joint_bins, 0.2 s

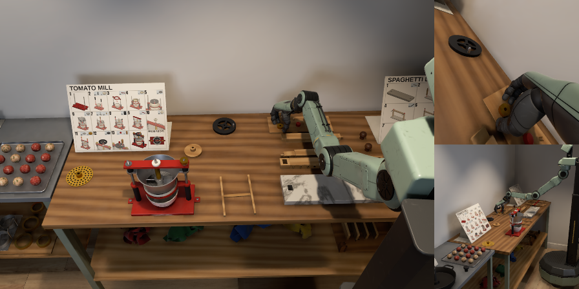R joints -10 43 51 14 -60 -24, 815 190 827, 0 0 -100, 86 51 0, 44, tips 19 24 148, 30 88 150, 8 88 150, -13 49 80. Torso joints 623. Base. Camera -423 375 1948, 70 7 -72, 8 -100 -2

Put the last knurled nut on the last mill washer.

128 128 128 128 128 128 80 128 129 128 128 127 128 128 126 128 128 128 128 128 128 128 128
